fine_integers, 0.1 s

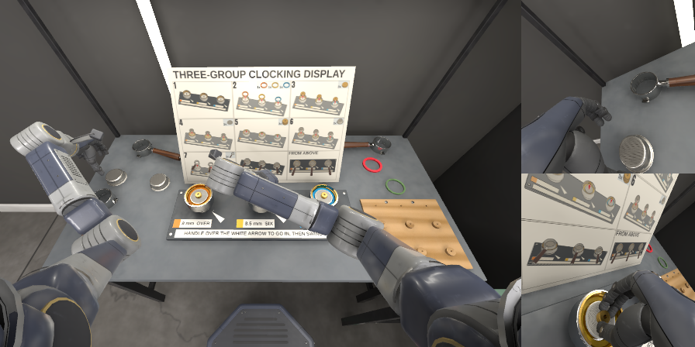R 472 -1 65, 0 1 -100, 62 -79 0, 11, tips 14 33 124, 23 60 125, 5 58 125, -10 43 56, -22 41 51. L 583 535 91, 0 0 -100, -94 -34 0, 75, tips 15 -2 124, 24 -92 125, 6 -92 125, -10 -40 66, -21 -40 59. Base. Head 0 53. Camera 108 2 658, 60 0 -80, 0 -100 0
47226,-69,6538,-29640,-10285,-70,1135,1366,3264,12411,2317,5988,12463,529,5810,12546,-997,4283,5585,-2176,4133,5089,58296,53489,9065,25674,-18057,63,7515,1508,-182,12437,2393,-9191,12534,615,-9203,12537,-983,-3985,6614,-2097,-3954,5949,0,0,0,2,9252

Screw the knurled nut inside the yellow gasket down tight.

47219,-61,6575,-29191,-11431,84,1399,1366,3064,12411,2317,6188,12463,529,6010,12546,-1009,4310,5566,-2139,4133,5089,58309,53502,9059,25686,-18064,46,7478,1526,-211,12430,2390,-9209,12532,611,-9221,12538,-985,-3984,6613,-2074,-3955,5963,-5,4,2,0,9252
